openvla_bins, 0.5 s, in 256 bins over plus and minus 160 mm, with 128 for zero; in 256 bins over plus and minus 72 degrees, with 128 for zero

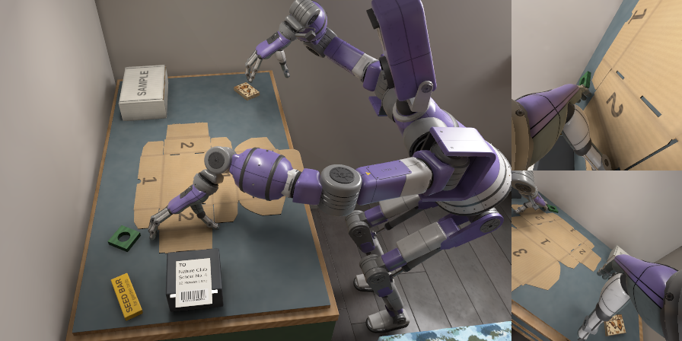R 41 -295 1393, 0 72 69, -98 13 -14, 96, tips 15 -12 123, 21 106 124, 4 106 125, -13 107 122. L -181 163 1153, 4 95 32, 99 -8 12, 96, tips 15 33 109, 21 -127 110, 4 -127 110, -13 -128 107. Base. Camera 1796, 0 -72 -69

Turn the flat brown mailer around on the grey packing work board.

128 128 128 128 128 128 255 128 128 128 128 128 128 128 128 128 128 128 128 128 130 130 128 128 128 255 128 124 132 128 133 132 128 134 133 128 132 131 128 128 128
